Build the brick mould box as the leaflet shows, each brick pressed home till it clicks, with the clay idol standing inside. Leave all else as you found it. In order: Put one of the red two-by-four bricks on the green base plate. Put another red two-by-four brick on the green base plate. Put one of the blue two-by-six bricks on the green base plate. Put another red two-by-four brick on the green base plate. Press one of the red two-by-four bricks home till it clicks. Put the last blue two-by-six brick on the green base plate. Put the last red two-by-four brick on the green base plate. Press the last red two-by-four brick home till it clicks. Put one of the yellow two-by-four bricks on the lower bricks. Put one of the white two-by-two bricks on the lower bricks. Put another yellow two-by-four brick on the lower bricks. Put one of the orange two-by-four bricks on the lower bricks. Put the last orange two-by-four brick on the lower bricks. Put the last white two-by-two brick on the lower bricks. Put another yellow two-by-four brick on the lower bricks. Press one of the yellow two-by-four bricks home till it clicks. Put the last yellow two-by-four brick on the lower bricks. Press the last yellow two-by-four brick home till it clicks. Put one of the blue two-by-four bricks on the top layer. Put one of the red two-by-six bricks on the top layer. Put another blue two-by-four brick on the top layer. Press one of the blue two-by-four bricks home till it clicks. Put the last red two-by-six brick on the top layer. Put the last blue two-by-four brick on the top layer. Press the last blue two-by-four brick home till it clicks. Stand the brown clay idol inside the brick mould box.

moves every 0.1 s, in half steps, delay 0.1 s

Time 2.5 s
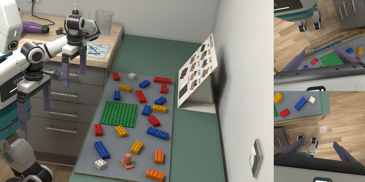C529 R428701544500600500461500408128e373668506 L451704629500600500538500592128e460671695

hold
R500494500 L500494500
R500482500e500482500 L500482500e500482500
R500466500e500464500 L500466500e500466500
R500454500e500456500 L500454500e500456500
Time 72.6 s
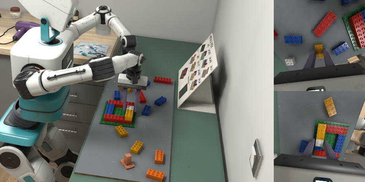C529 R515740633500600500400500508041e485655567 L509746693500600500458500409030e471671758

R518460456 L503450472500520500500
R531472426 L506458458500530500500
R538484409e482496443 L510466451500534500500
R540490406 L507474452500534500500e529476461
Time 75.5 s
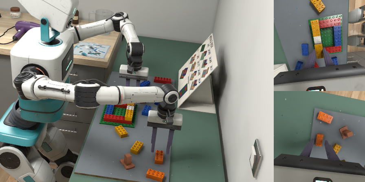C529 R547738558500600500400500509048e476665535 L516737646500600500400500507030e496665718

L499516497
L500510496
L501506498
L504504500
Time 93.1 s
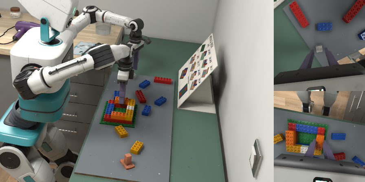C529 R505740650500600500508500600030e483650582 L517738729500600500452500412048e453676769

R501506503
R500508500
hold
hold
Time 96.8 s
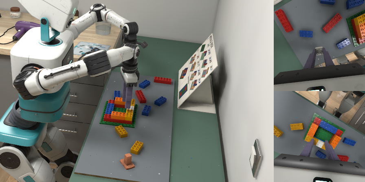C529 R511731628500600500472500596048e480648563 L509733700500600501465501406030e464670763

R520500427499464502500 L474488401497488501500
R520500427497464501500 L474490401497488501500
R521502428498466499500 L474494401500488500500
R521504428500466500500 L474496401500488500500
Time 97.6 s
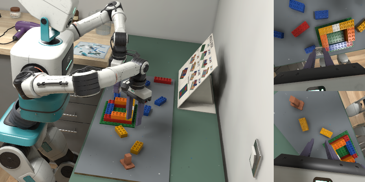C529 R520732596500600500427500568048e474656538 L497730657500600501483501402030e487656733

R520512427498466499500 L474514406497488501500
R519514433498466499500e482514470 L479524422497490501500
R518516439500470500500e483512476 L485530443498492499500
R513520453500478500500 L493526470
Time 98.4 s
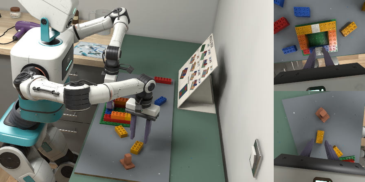C529 R526738574500600500408500538048e468663527 L492738635500600500492500400030e495656709

hold
hold
L502506501
L502512501
L499510502
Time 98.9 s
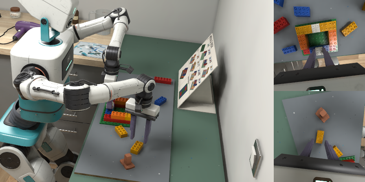C529 R526738575500600500408500538048e468663527 L492739635500600500492500400030e495657709

L497504501
L498502499
L501502498501500503500
hold
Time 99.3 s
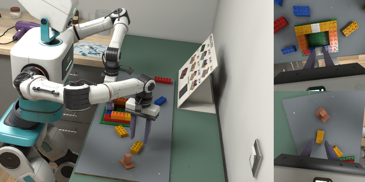C529 R526738575500600500408500538048e468663527 L491740635501600500492500400030e495657709

R501500498 L502502501
hold
L501502503
L499502502
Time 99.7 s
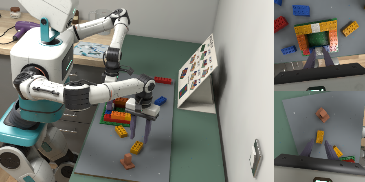C529 R526738574500600500408500538048e468663527 L491740635499600500492500400030e495657709

L497504501
L498506499
L500508500
hold
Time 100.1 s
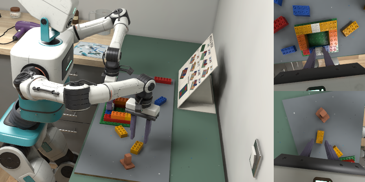C529 R526738574500600500408500538048e468663527 L491740635500600500492500400030e495657709

hold
L500510500
L500514500
L500516500
L500516500
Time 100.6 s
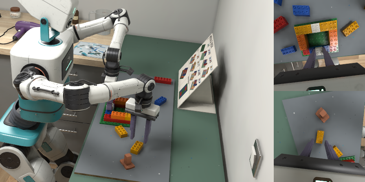C529 R526738574500600500408500538048e468663527 L491740635500600500492500400030e495657709

hold
hold
R500526500 L500508500
R500548500499500502495 L500502500500500500511
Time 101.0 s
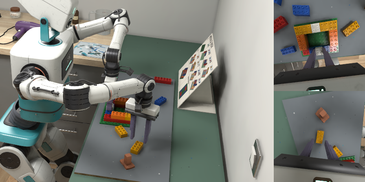C529 R526739574501600500408501538048e468663527 L491740635500600500492500400030e496657709

R500542500
R502524501 L500500500
hold
R500504500
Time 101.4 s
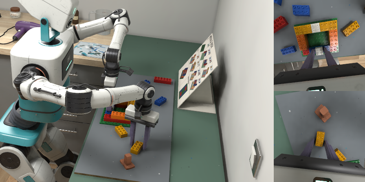C529 R526747574500600499408500538043e469666527 L491740635500600500492500400041e495657709

R500500500501500498460
R500500500501500498460
R500500500500500500490
R500500500500500500490
R500500500500500500490
hold
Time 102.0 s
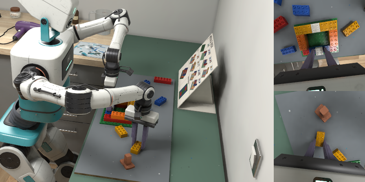C529 R526747574500600500408501538030e469666527 L491740635500600500492500400041e495657709

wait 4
R495478504 L503478506500498500507
R490456515500498500500 L510456516500494500500e486476522
R475446539500494500500 L526456545500482500500e482478549
R460448560499490502500 L543468574500468500500e477490576
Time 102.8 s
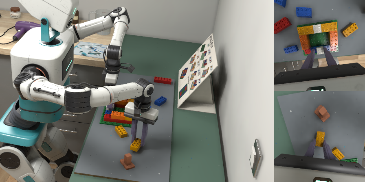C529 R524741577501600500407501537030e468663527 L493734638500600500496500400041e493654714

R451458574499486502500 L549480588499464502500e473500583
R445470580502486501500 L550488591500464500500
R444478582502486501500 L553494590503462499500
R445482584501486503500e518474539 L553496590502462501500
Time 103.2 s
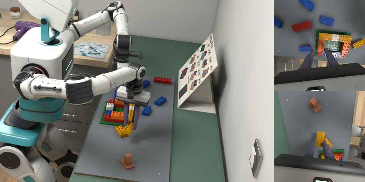C529 R515733591501600500404501529030e470658531 L503730655500600499520499402048e488654729

R444486586501486503500e519474546 L553500590500462500500
R443492585500486500500e520478549 L552502592501462498500
R444496583500484500500e523482552 L553504590503462499500
R444500582502486501500e523486557 L553506590503464499500
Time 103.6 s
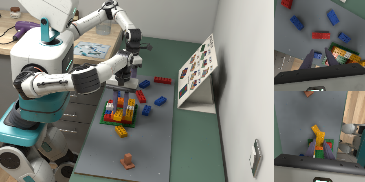C529 R502730610500600499402500519030e474653541 L514730675500600499548499412048e481658743

R452510572502488501500e521492551 L553510590502464501500
R464518558502490501500e518498543 L553512590501462498500
R479518532502494501500 L550518586501464498500
R493514510 L546524577503468499500
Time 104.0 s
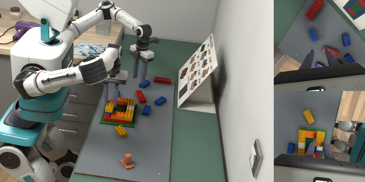C529 R492731626500600499400500509030e479650553 L526732695500600499571500429048e476662751

R500508500 L533526558503476499500
L521526533501486498500
R501502498 L510516516501494498500
L503506504
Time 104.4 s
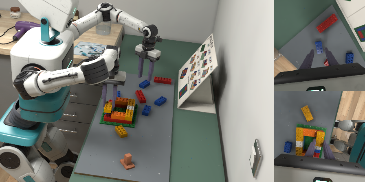C529 R491733627500600500400500508030e479651554 L534738708500600500583500444048e474665754

hold
L500500500500500500500
L500500500
hold
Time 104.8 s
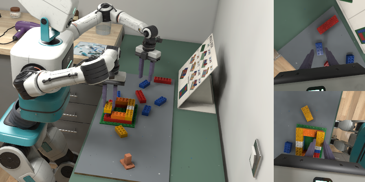C529 R491734627500600500400500508030e480651554 L534738709500600500583500444048e474666754

R500502500
R500510500
R500520500
R500524500
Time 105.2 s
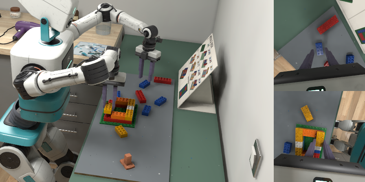C529 R491735627500600500400500508030e480652554 L534738709500600500583500444048e474666754

R501520503
R503514504
R504510502
R502508501
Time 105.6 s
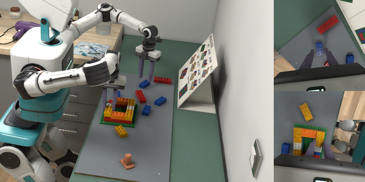C529 R491739627500600500400500508030e481654555 L534738709500600500583500444048e474666754

R500510500
hold
hold
R500500500500500500500
hold
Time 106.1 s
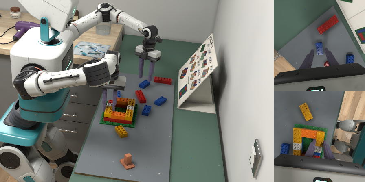C529 R491740627500600500400500508030e481654555 L534738709500600500583500444048e474666754

hold
hold
R502500501500500500510
R502500501500500500508
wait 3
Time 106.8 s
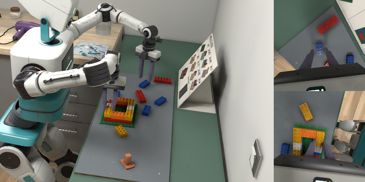C529 R491740627500600500400500508034e481654555 L534738709500600500583500444048e474666754

hold
R498500499
R498482499
R496460498
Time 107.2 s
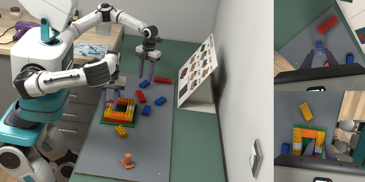C529 R491739627500600500400500508038e481654555 L534738709500600500583500444048e474666754

R479466489
R457488478
R465508480502500501500
R486518493
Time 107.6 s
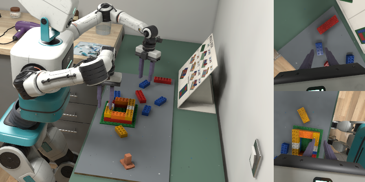C529 R485734624500600500400500508038e478651552 L534738709500600500583500444048e474666754

R498524499
R499528502
R498530499
R498526499
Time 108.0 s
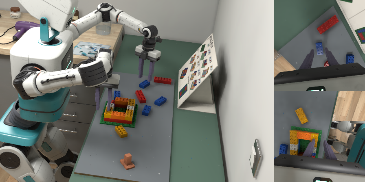C529 R485736624502600500400502508038e478652550 L534738709500600500583500444048e474666754

hold
hold
R498510499
R501496498499498506510
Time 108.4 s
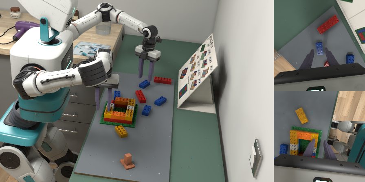C529 R485736624503600500400503508038e478652550 L534738709500600500583500444048e474666754

R508486488500494504500
R519478476501486503500
R532484460501478503500
R540492449500474500500e484514456
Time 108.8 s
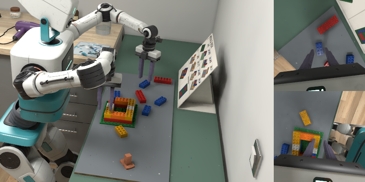C529 R488733620500600500400500500045e477652548 L534738709500600500583500444048e474666754

R545498442500470500500e481514454
R546502441500468500500
R547506439498468499500
R548510442498468499500
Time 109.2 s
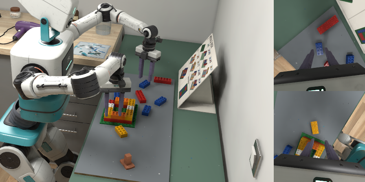C529 R498733607500600501403500477048e473656537 L534738709500600500583500444048e474666754

R544514446498470499500
R539518450498474499500
R530520464500480500500
R519520476500488500500
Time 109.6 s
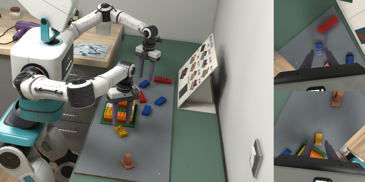C529 R507736595500600500410500457048e471662530 L534738709500600500583500444048e474666754

R508512488498494499500
R504504497
hold
hold
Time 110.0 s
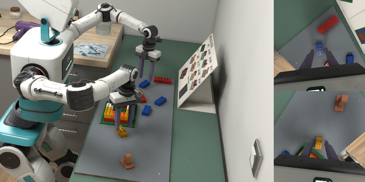C529 R509738593500600500412500453048e470664529 L534738709500600500583500444048e474666754

R499526502
R499548502500500500495
R500542500
R500522500e502502501
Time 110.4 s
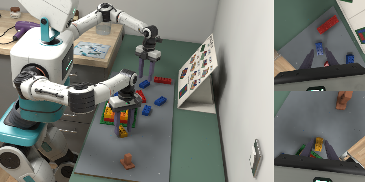C529 R509745593500600500412500453048e471666529 L534738709500600500583500444048e474666754

R500510500
hold
hold
R500500500500500500460
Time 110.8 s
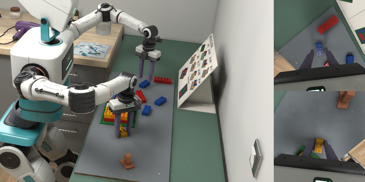C529 R509747593500600500412500453043e472667529 L534738709500600500583500444048e474666754

R500500500500500500460
R500500500500500500490
R500500500500500500490
R500500500500500500490
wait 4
R498476504500502500500
R497452510500504500500
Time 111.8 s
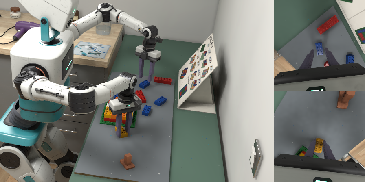C529 R509747593500600500412500453030e472667529 L534738709500600500583500444048e474666754

R491436527500508500500
R484430548500514500500
R478436565500520500500
R474446577500526500500e519458555
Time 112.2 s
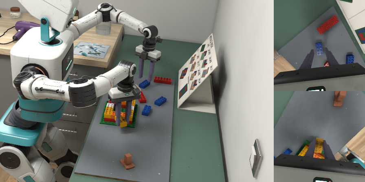C529 R507734599500600500409500459030e472661533 L534738709500600500583500444048e474666754

R472458585502528501500e521458565
R471470591502528501500e521464569
R470482593502530501500e520470575
R469490594500530500500
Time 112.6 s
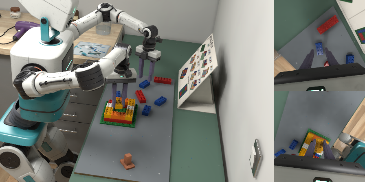C529 R501724618500600500402500479030e477652547 L534738709500600500583500444048e474666754

R470504593501530498500
R470522588503528499500
R478540565502520501500
R489550539502514501500
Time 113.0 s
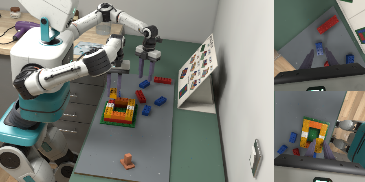C529 R494725638500600499400500502030e481648565 L534738709500600500583500444048e474666754

R495538518
R498520504
R500510500
hold
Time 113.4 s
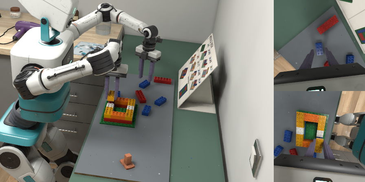C529 R492733644500600500400500508030e483650571 L534738709500600500583500444048e474666754

R500502500
hold
hold
hold
R500510500
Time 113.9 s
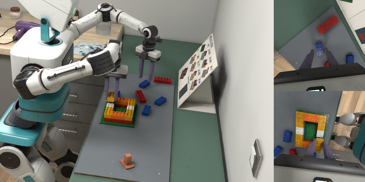C529 R492734644500600500400500508030e483651571 L534738709500600500583500444048e474666754

R500520500
R501524498
R501520498
R502514496
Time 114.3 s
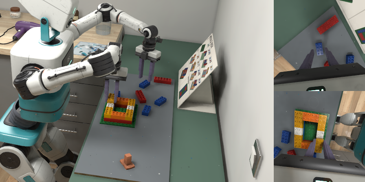C529 R492737644500600500400500508030e484652571 L534738709500600500583500444048e474666754

R504510497
R503508499
R500508500498500499500
R500508500
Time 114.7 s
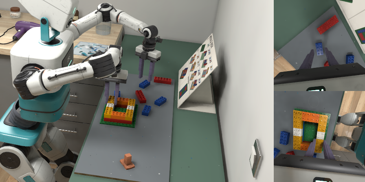C529 R493740643500600500400499508030e485654571 L534738709500600500583500444048e474666754

hold
hold
R500500500500500500500
hold
hold
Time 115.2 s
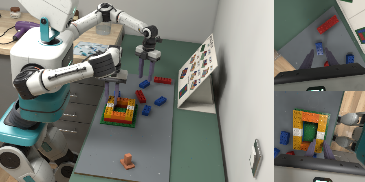C529 R493740643500600500400500508030e484653571 L534739709500600500583500444048e474666754

hold
R502500501500500500510
R500500500500500500508
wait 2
R500492500
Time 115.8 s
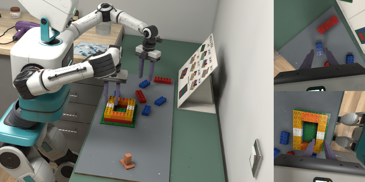C529 R493740643500600500400500508040e484654571 L534738709500600500583500444048e474666754

R500470500
R492460507
R471478521
R462500530
